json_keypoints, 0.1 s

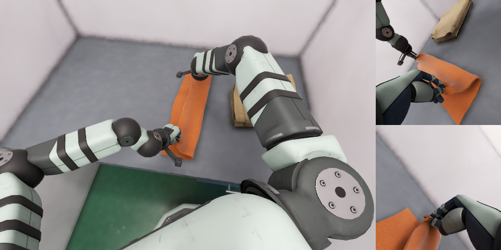R 700 -366 891, 34 -21 -92, 79 -46 40, 0, tips 11 31 103, 18 40 105, 4 41 105, -11 38 102. L 386 -105 894, 0 0 -100, -64 77 0, 0, tips 13 -48 101, 20 -52 105, 4 -31 99, -10 -40 102. Base. Head -26 60. Camera 116 -30 1510, 44 -22 -87, -44 -90 0
{"right": {"points": [658.5, -341.0, 1001.1, 691.8, -361.2, 887.1, 707.6, -370.5, 895.2], "thumb": [11.0, 31.0, 103.3], "index": [18.3, 40.5, 104.9], "middle": [3.5, 41.4, 105.5], "ring": [-11.0, 38.3, 102.4]}, "left": {"points": [385.9, -105.6, 1014.4, 379.6, -97.6, 894.5, 392.5, -112.9, 894.4], "thumb": [13.3, -47.7, 100.6], "index": [20.3, -52.0, 105.4], "middle": [4.2, -30.7, 99.4], "ring": [-10.4, -40.5, 102.4]}, "base": [0.0, 0.0, 0.000], "head": [-0.451, 1.051]}

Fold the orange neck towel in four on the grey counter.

{"right": {"points": [667.7, -330.1, 989.5, 701.2, -350.3, 875.7, 717.0, -359.6, 883.7], "thumb": [18.9, 68.6, 79.6], "index": [14.0, 15.7, 89.1], "middle": [4.5, 28.6, 98.0], "ring": [-11.0, 38.2, 102.3]}, "left": {"points": [393.8, -95.4, 1002.6, 388.2, -87.8, 882.6, 401.4, -102.8, 882.7], "thumb": [18.9, -75.7, 78.4], "index": [16.0, -28.1, 94.0], "middle": [4.5, -28.1, 97.4], "ring": [-10.4, -41.1, 102.5]}, "base": [-0.2, -0.2, 0.000]}
